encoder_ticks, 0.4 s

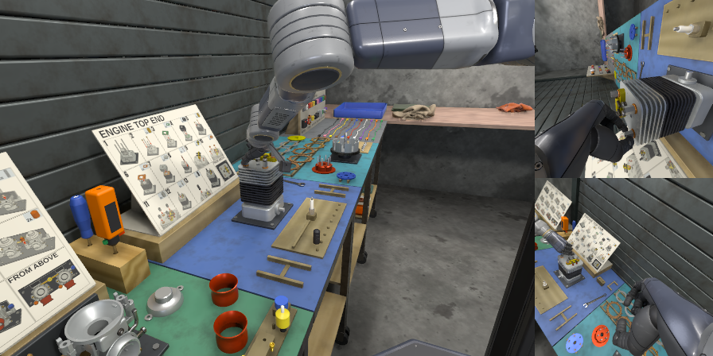R joints 74 87 -42 72 94 -103 -15, 458 -442 466, -6 17 -98, 94 34 0, 12, tips 17 28 106, 18 66 108, 7 44 74, -10 41 66, -21 39 59. L joints 27 85 -118 75 -13 5 38, 633 10 186, 77 -14 -62, 18 98 0, 2, tips 19 -37 123, 15 -63 127, 6 -45 63, -10 -43 56, -22 -42 51. Torso joints 672. Base. Camera 232 735 457, 39 -84 -37, -91 -41 -4
2885,3042,1565,2862,3120,881,1873,12,17,28,106,18,66,108,7,44,74,-10,41,66,-21,39,59,2352,3017,706,2896,1895,2109,2486,2,19,-37,123,15,-63,127,6,-45,63,-10,-43,56,-22,-42,51,672,0,0,2048

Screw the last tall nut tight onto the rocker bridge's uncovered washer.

2884,3042,1565,2862,3120,882,1873,13,18,27,107,17,67,108,7,44,74,-10,41,66,-21,39,59,2352,3015,708,2896,1894,2113,2484,10,16,-30,124,14,-66,126,6,-44,66,-10,-40,60,-22,-41,54,672,0,0,2048
